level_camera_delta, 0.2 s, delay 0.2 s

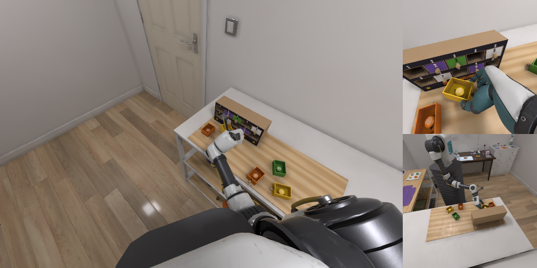R 152 672 536, -24 76 61, 96 9 27, 30, tips 15 15 124, 15 76 125, 7 44 66, -10 40 58, -21 40 53. Base. Camera 745, 0 78 62, 100 0 0

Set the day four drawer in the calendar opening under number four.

R513478475501566501485t501516498i502485497m500501497r499501499l500501498 B500500500
